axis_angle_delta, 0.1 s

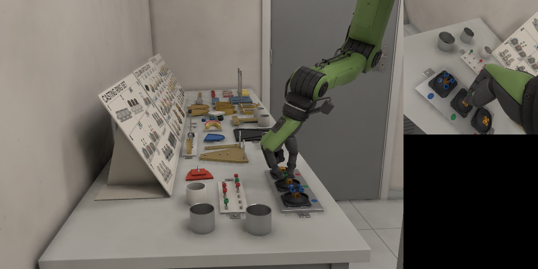R 303 -282 53, -23 7 -97, 83 -50 -24, 0, tips 16 36 125, 16 56 126, 7 44 66, -10 42 58. Base. Camera 985 229 406, -61 -74 -28, -76 65 -4

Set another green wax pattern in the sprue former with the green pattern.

position: 0.0 0.0 -0.2; rotation: -0.16 -0.07 0.99 0.2; thumb: 0.1 0.7 -0.2; index: 0.1 -0.7 -0.2; middle: 0.0 0.0 0.0; ring: 0.0 0.0 0.0
base: 0.0 0.0 0.0
